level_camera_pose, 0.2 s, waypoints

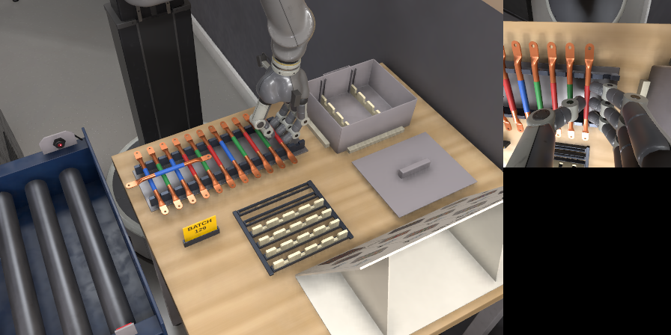R 49 836 849, -9 100 -4, 89 10 44, 4, tips 0 -14 175, 30 12 178, 0 13 178, -30 13 178. Base. Camera 1714, -1 75 66, 100 1 0
R512709462491600496589510544004t500500500i500500500m500500500r500500500 B500500500

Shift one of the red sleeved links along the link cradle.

R513707462491600496589510544000t500515494i500492497m500493497r500493497
